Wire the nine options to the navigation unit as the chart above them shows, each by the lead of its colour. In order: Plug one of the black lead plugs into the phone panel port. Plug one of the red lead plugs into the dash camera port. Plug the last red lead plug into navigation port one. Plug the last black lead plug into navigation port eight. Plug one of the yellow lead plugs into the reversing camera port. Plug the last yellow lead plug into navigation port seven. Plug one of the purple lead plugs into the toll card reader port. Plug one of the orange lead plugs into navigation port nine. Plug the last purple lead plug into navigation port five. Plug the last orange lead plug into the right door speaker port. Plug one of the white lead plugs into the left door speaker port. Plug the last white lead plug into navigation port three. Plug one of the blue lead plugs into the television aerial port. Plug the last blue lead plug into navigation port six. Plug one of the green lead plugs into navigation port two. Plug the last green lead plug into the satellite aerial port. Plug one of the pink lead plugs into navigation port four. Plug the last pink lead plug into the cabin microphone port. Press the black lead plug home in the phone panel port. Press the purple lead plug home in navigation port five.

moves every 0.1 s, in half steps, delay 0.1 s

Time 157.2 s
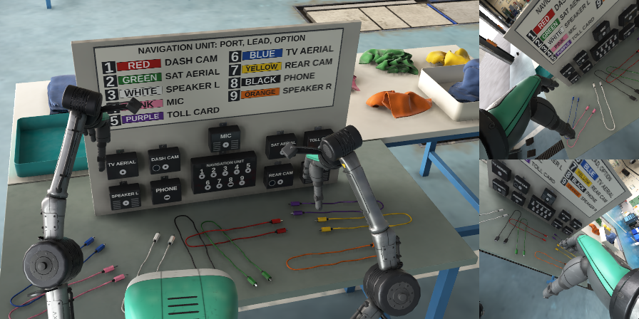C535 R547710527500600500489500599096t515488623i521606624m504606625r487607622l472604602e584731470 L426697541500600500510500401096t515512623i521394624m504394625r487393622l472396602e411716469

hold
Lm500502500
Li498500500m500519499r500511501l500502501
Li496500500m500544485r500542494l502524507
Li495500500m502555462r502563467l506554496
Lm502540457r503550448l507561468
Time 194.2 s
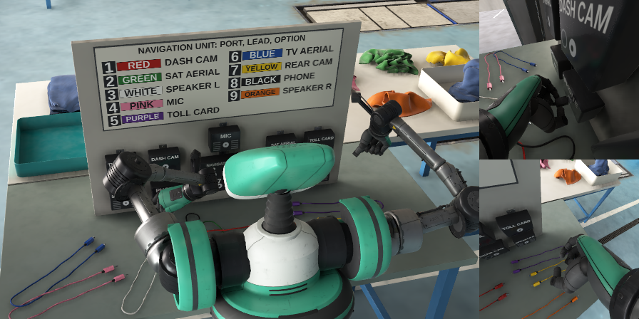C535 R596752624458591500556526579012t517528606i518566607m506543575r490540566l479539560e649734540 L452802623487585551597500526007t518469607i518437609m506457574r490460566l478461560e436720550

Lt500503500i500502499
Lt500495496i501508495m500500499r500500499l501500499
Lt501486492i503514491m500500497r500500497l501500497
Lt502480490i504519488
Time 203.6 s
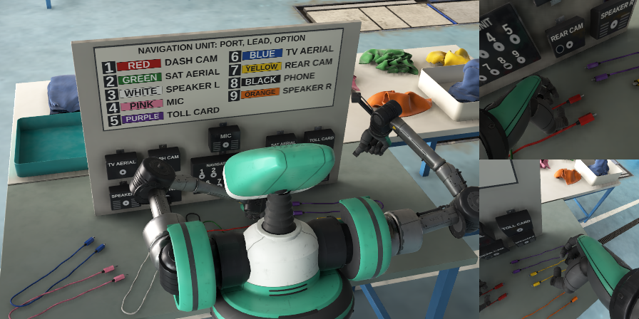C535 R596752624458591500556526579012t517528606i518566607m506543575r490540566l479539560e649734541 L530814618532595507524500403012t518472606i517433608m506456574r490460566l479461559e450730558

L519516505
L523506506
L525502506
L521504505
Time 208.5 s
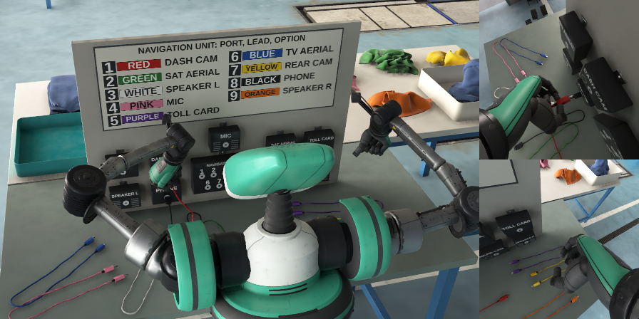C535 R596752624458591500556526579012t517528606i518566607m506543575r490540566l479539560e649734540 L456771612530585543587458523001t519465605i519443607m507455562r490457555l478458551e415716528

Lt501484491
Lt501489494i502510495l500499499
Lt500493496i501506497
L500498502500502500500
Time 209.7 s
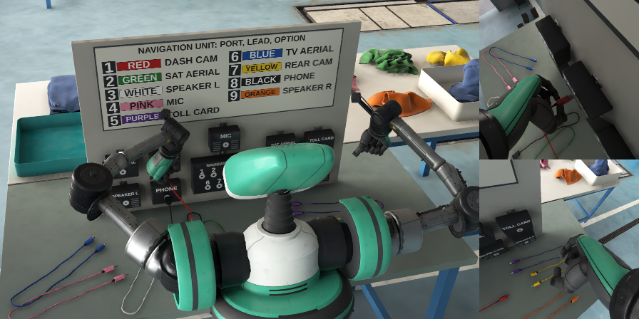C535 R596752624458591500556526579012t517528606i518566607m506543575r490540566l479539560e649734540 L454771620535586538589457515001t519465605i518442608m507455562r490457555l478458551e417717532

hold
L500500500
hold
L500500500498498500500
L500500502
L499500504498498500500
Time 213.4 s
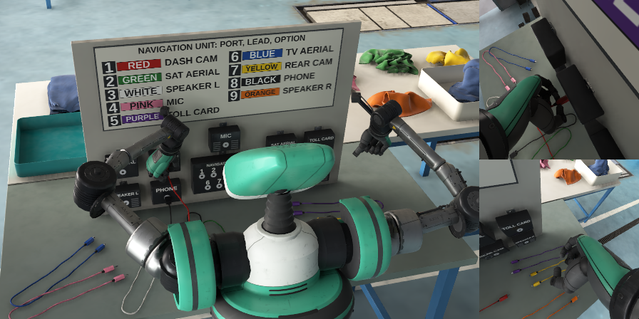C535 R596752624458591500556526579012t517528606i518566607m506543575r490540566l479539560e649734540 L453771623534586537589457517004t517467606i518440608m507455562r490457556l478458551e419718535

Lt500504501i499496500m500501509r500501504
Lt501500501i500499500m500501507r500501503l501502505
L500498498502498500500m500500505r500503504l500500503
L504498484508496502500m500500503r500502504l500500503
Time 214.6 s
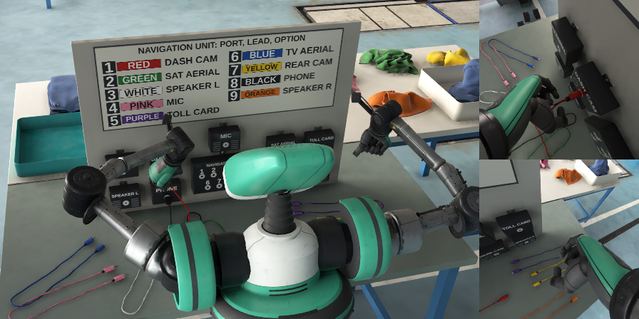C535 R596752624458591500556526579012t517528606i518566607m506543575r490540566l479539560e649734541 L455770616529581551589458517009t518470607i518435608m507457574r490460566l478461559e414716528

hold
L501492486t500502500i500499500
L505480462499500504500
L509468438498500508500
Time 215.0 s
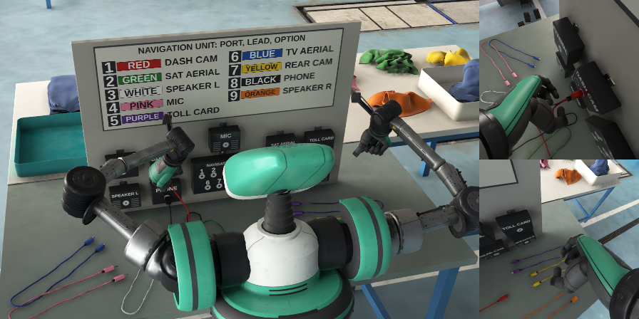C535 R596752624458591500556526579012t517528606i518566607m506543575r490540566l479539560e649734541 L455769614529581551589458517010t518471607i518434608m507457574r490460566l479461560e414716527

L513462425498500510500
L523466425498508510500
L541478434495520511500
L562500458495534513500e511482507
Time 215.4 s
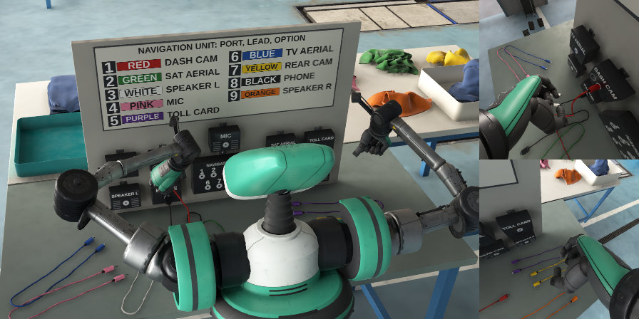C535 R596752623458591500556526579012t517528606i518566607m506543575r490540566l479539560e649734541 L459763599525584549592465514012t518472607i518434608m507457575r490460566l479461560e411714521

L580522487495546513500e523486531
L589536508497552514500e530490545
L592542513497554512500
L591540515499554512500
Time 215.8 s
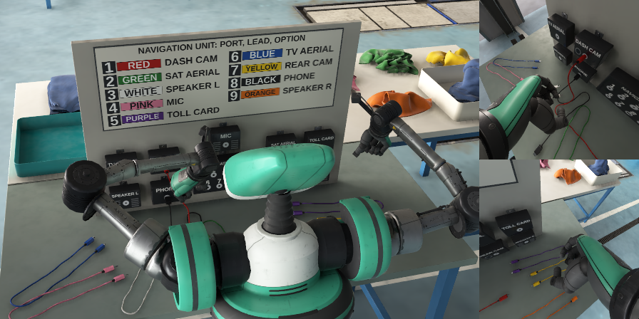C535 R596752624458591500556526579012t517528606i518566607m506543575r490540566l479539560e649734540 L476768596530588537595474484012t518472607i518434608m507457575r490460566l479461560e415711526

L589540514499556512500
L589540514501556511500
L592540513503554511500
L594540513505554512500e550506548
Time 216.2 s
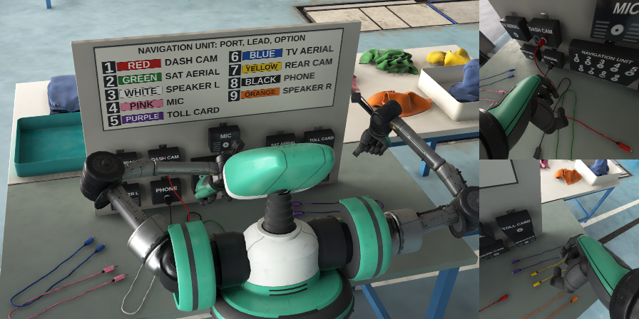C535 R596752624458591500556526579012t517528606i518566607m506543575r490540566l479539560e649734540 L495777599534591523583482447012t518472607i518434608m507457575r490460566l479461560e423712537

L594540513505554512500e549504543
L594540513508554510500
L594542511508554508500
L594542511508554508500
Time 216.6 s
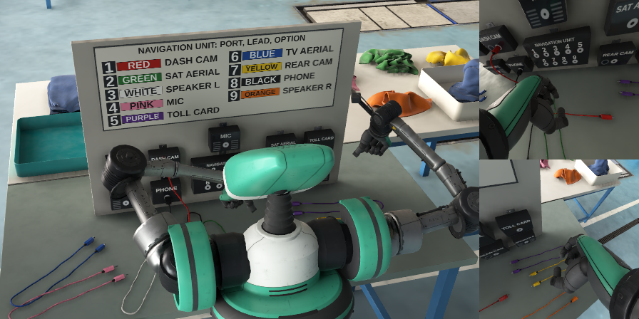C535 R596752624458591500556526579012t517528606i518566607m506543575r490540566l479539560e649735541 L515786601533593514558492419012t518472607i518434608m507457575r490460566l479461560e435714547

L592546511510552509500
L577556507509544506500
L550572505506528501500
L524578504504514499500
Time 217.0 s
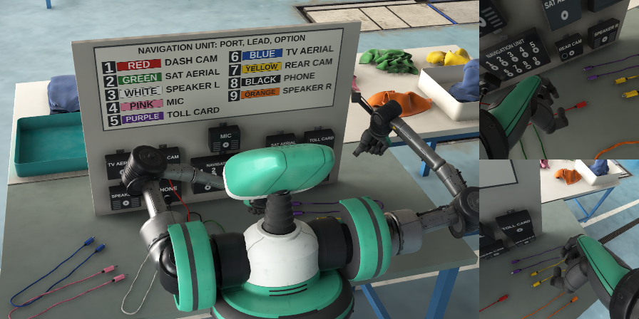C535 R596752624458591500556526579012t517528606i518566607m506543575r490540566l479539560e649735541 L532797602531595507527499404012t518472607i518434608m507457575r490460566l479461560e446719555

L508568502
L500546500
L498520500
Le506494500
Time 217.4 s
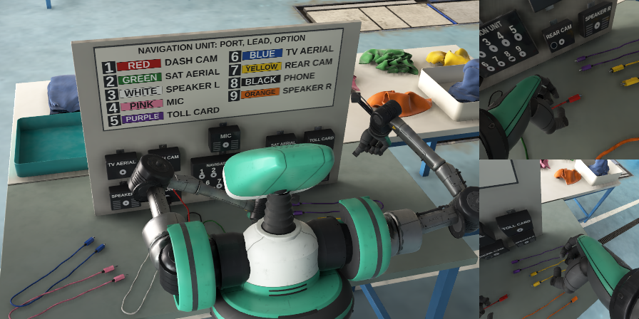C535 R596752624458591500556526579012t517528606i518566607m506543575r490540566l479539560e649735541 L534809603532595507524500403012t518472607i518434608m507457575r490460566l479461560e449727558

hold
hold
hold
L500500500
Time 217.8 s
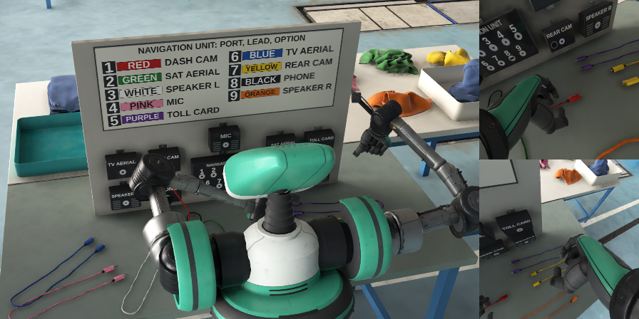C535 R596752623458591500556526579012t517528606i518566607m506543575r490540566l479539560e649734540 L534809603532594508524500403012t518472607i518434608m507457575r490460566l479461560e450727558

L501502502
L514510510
L527520517500502502500
L529526518
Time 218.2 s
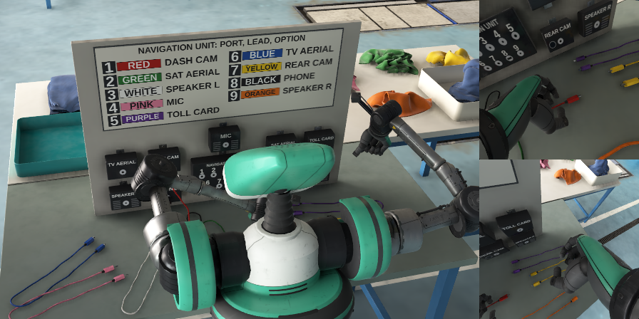C535 R596752623458591500556526579012t517528606i518566607m506543575r490540566l479539560e649734540 L536811604532594508524500403012t518472607i518434608m507457575r490460566l479461560e451728558

L521528516
L513526507
L505524503
hold
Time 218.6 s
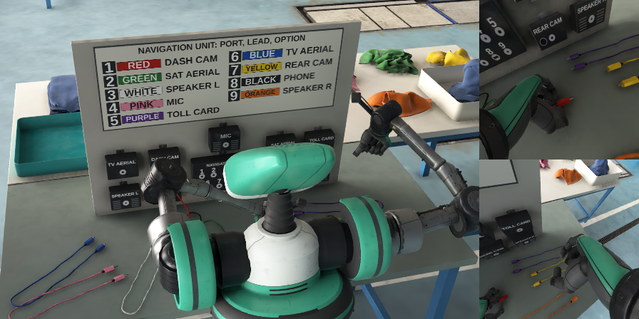C535 R596752624458591500556526579012t517528606i518566607m506543575r490540566l479539560e649734540 L540817607531595507523500403012t518472607i518434608m507457575r490460566l479461560e457732560

L498506500
Lt499498500i500502500
Lt499495500i500505500
hold
Li500504501
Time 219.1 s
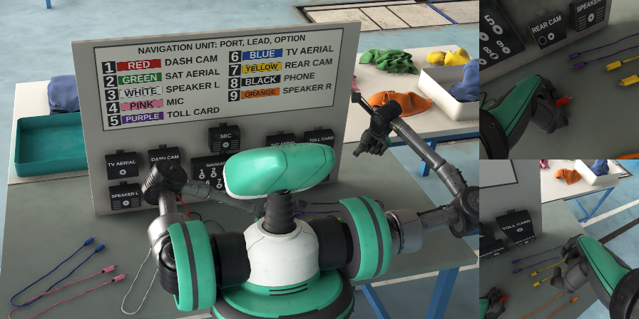C535 R596752623458591500556526579012t517528606i518566607m506543575r490540566l479539560e649734540 L540817607532595507523500403009t518470606i518436607m507457575r490460566l479461560e457733560

Li501504501
Li501504501
Li500502499
Lt501491496i501509495m500500497r500500498l500500498
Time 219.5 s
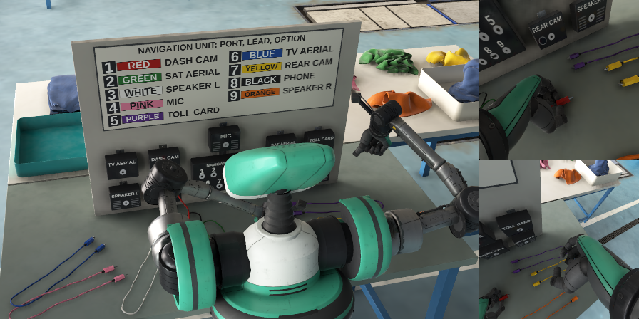C535 R596752623458591500556526579012t517528606i518566607m506543575r490540566l479539560e649734540 L540817607531595508523500403004t518467606i519441608m507457575r490460566l479461560e457733560

Lt502484491i503515490r500500497l501500497
Lt502482490i503516490m500500497
Lt502481490i503517490m500500497r500500497l501499497
Li503516491m500500497r500500497
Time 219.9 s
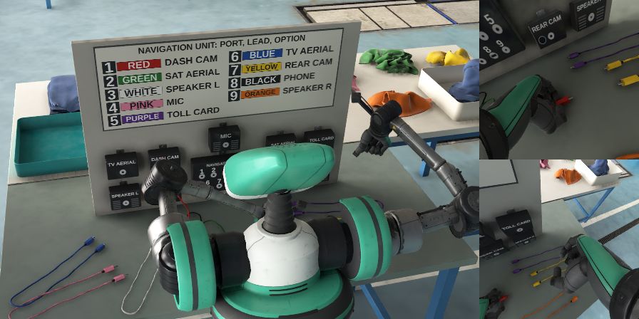C535 R596752623458591500556526579012t517528606i518566607m506543575r490540566l479539560e649734540 L540818607531595507523500403001t518466604i519443606m507457572r490460564l479461557e457733560

Li502517491m500500497l500500498
Lm500500497r500500497l500500498
hold
L498500500i503517490m500500497r500499497l500499498
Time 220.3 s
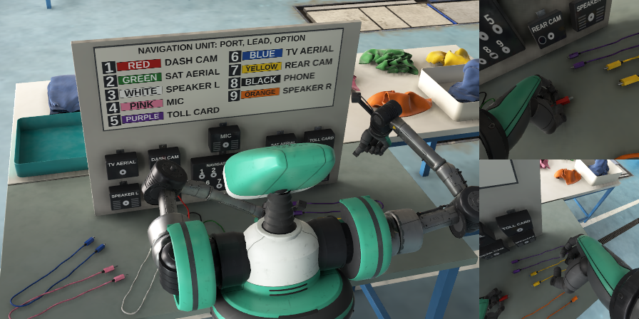C535 R596752623458591500556526579012t517528606i518566607m506543575r490540566l479539560e649734540 L540818607531595507523500403000t518465605i520443607m507457568r490460560l479460554e457733560

L498478500
L498450501
L492428500500494498500t503485492i503513492m500499498r499499498l500499498
L482424498497486497500t502490494i502509495m500499497
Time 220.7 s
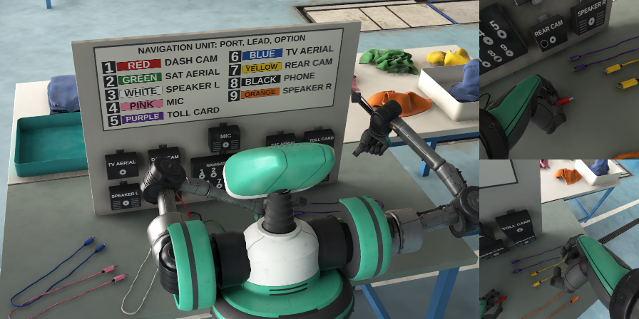C535 R596752624458591500556526579012t517528606i518566607m506543575r490540566l479539560e649734540 L540813607531595507523500403000t517465605i519443607m507457565r491459558l479459553e456730560

L463438499493470496500t502491495i502508496m500499498
L447454499489456495500t502489494i502510495m500499499r500499499l500499499
L439466497487450495500t502487492i502512493r500498499
L436468498487448493500t502485491i502514492
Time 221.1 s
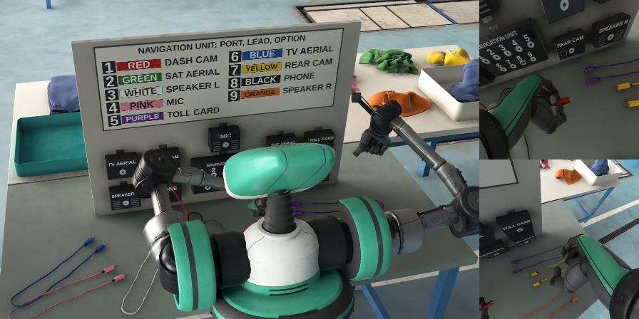C535 R596752624458591500556526579012t517528606i518566607m506543575r490540566l479539560e649734540 L533800606532594510542495409001t518465606i519443607m507455562r490458556l478458551e451723557

L437470496488446491500t502483490i503515491
L437470496488446491500t503481489i504517490
L437470496488446489500
L435470496490446489500t503480488i504518489
